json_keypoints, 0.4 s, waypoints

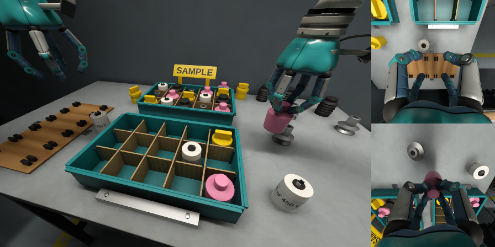R 466 -121 137, 0 -1 -100, -72 70 0, 18, tips 0 -15 122, 16 0 122, 0 17 122, -16 0 122. L 391 362 198, 1 0 -100, -69 -72 -1, 56, tips 0 35 123, 35 0 123, 0 -35 123, -34 0 123. Base. Head 14 37. Camera 161 22 283, 78 20 -60, 25 -97 0
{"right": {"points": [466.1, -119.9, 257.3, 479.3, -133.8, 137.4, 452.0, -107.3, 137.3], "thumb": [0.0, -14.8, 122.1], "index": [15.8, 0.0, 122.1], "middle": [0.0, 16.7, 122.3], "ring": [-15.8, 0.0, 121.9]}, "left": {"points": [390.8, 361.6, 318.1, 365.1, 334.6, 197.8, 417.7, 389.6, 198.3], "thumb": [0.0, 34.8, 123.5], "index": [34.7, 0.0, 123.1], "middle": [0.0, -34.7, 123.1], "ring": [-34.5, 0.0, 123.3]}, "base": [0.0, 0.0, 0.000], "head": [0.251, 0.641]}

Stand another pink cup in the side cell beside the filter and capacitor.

{"right": {"points": [429.4, 38.0, 267.6, 437.3, 29.5, 147.6, 420.4, 46.0, 147.6], "thumb": [0.0, -2.9, 116.1], "index": [-2.7, 0.0, 112.4], "middle": [0.0, -1.8, 112.6], "ring": [1.9, 0.0, 112.3]}, "left": {"points": [390.4, 361.6, 317.7, 364.8, 334.7, 197.4, 417.2, 389.4, 197.9], "thumb": [0.0, 34.2, 122.9], "index": [34.9, 0.0, 122.6], "middle": [0.0, -34.8, 123.0], "ring": [-34.7, 0.0, 122.8]}}
